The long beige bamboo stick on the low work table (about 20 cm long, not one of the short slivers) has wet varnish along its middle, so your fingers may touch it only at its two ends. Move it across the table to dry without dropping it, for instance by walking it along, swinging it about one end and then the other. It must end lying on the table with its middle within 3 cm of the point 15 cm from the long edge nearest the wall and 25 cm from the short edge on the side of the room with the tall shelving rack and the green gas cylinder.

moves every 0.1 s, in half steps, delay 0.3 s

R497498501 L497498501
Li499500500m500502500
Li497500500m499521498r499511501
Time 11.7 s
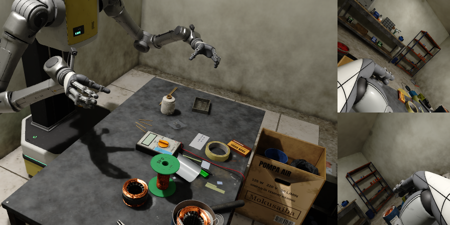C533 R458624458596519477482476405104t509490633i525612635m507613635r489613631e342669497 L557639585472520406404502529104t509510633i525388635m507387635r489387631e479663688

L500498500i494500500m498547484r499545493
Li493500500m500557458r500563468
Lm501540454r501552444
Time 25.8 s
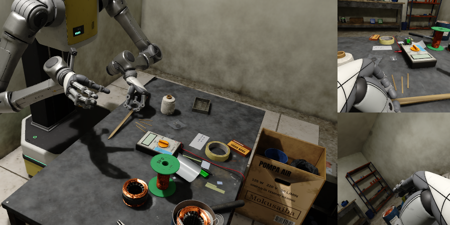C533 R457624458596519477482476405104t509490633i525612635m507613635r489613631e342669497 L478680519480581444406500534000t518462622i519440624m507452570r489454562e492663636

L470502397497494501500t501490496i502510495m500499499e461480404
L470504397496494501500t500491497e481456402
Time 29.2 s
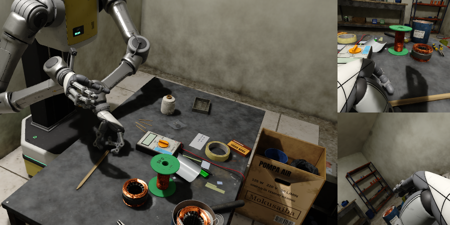C533 R457624458596519477482476405104t509490633i525612635m507613635r489613631e342669497 L462684459486579440403500523017t516473622i517427624m507453580r489457571e478632575

L493432557e549462519
L494442549e539466516
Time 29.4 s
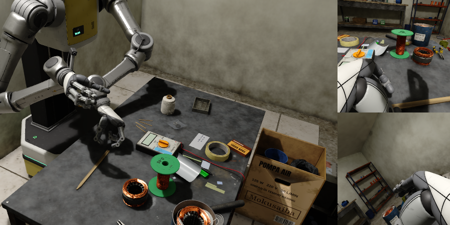C533 R458624458596519477482476405104t509490633i525612635m507613635r489613631e342669497 L462679462486579440403500523017t516473622i517427624m507453580r489457571e482628576

L495458534e528458505
L495476520e516460497
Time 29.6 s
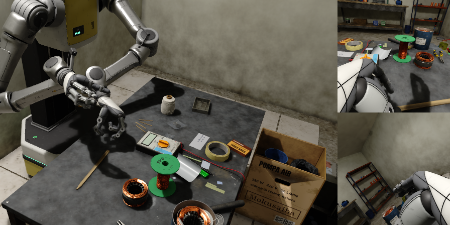C533 R458624458596519477482476405104t509490633i525612635m507613635r489613631e342669497 L461672467486579440403500523017t516473622i517427624m507453580r489457571e488622577

L499488510
hold
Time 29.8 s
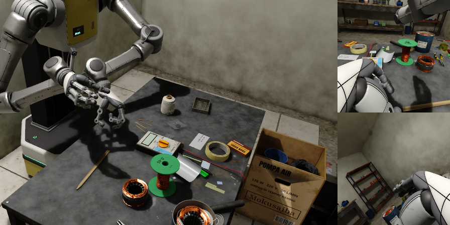C533 R458624458596519477482476405104t509490633i525612635m507613635r489613631e342669497 L461667472486579440403500523017t516473622i517427624m507453580r489457571e493619580

hold
hold
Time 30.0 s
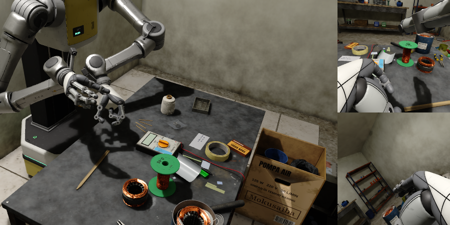C533 R457624458596519477482476405104t509490633i525612635m507613635r489613631e342669497 L461665474486579440403500523017t516473622i517427624m507453580r489457571e495614580

hold
hold
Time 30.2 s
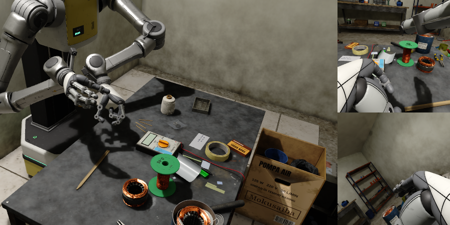C533 R458624458596519477482476405104t509490633i525612635m507613635r489613631e342669497 L461665474485579440403500523017t516473622i517427624m507453580r489457571e495614580

hold
hold
